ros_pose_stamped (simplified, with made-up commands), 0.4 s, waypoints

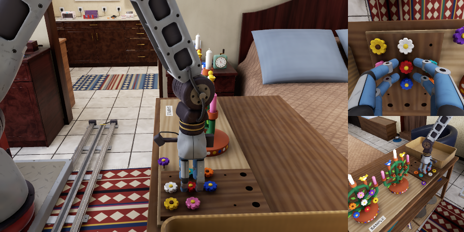R 711 140 58, 0 0 -100, 0 100 0, 31, tips 18 -23 146, 18 24 147, -18 23 147, -18 -23 146. Base. Camera 652 -433 512, 3 90 -42, 100 -4 -1
pose: {position: {x: 0.7112, y: 0.1398, z: 0.0576}, orientation: {x: 0.001, y: -1.000, z: 0.000, w: 0.002}}
gripper: {position: 0.0308}
thumb: {thumb_x: 0.0184, thumb_y: -0.0230, thumb_z: 0.1464}
index: {index_x: 0.0184, index_y: 0.0238, index_z: 0.1470}
middle: {middle_x: -0.0184, middle_y: 0.0231, middle_z: 0.1466}
ring: {ring_x: -0.0184, ring_y: -0.0231, ring_z: 0.1463}
base: {forward: 0.0000, left: 0.0000, turn_left: 0.000}

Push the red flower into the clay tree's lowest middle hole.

pose: {position: {x: 0.7107, y: 0.1405, z: 0.0437}, orientation: {x: 0.001, y: -1.000, z: -0.004, w: 0.006}}
gripper: {position: 0.0305}
thumb: {thumb_x: 0.0184, thumb_y: -0.0234, thumb_z: 0.1464}
index: {index_x: 0.0184, index_y: 0.0239, index_z: 0.1469}
middle: {middle_x: -0.0184, middle_y: 0.0232, middle_z: 0.1466}
ring: {ring_x: -0.0184, ring_y: -0.0228, ring_z: 0.1462}
base: {forward: 0.0000, left: 0.0001, turn_left: 0.000}
